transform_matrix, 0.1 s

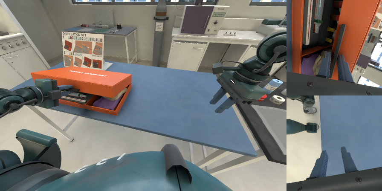R 404 -188 179, -3 14 -99, 97 23 0, 31. L 379 465 143, 87 0 -50, 50 -1 87, 16. Base. Head 14 44. Camera 108 20 459, 70 17 -69, 24 -97 0
right matrix: -0.230 0.973 -0.029 0.404 0.963 0.231 0.138 -0.188 0.141 0.004 -0.990 0.179; gripper: 0.031
left matrix: 0.004 0.501 0.866 0.379 1.000 -0.010 0.001 0.465 0.009 0.866 -0.501 0.143; gripper: 0.016
base: 0.000 0.000 0.000
head: 0.245 0.768

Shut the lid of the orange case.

right matrix: -0.229 0.973 -0.029 0.405 0.963 0.231 0.138 -0.189 0.141 0.003 -0.990 0.178
left matrix: 0.013 0.475 0.880 0.376 1.000 -0.005 -0.012 0.462 -0.001 0.880 -0.475 0.124; gripper: 0.017
head: 0.244 0.768
